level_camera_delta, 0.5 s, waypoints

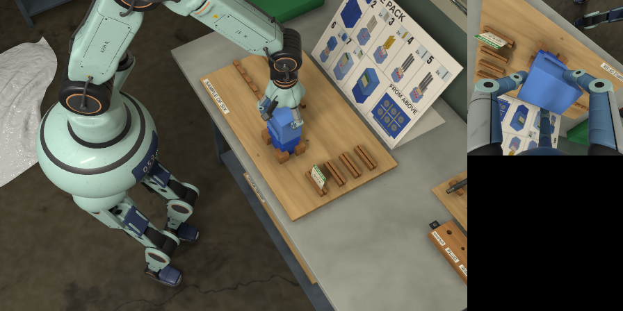R 66 1086 773, 3 100 5, -48 -3 88, 64, tips 0 -40 146, 35 20 146, -35 20 146. Base. Camera 2067, -5 86 52, 100 6 0

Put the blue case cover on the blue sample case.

R502514504493500504485t500513497i482491495m517492496 B500500500
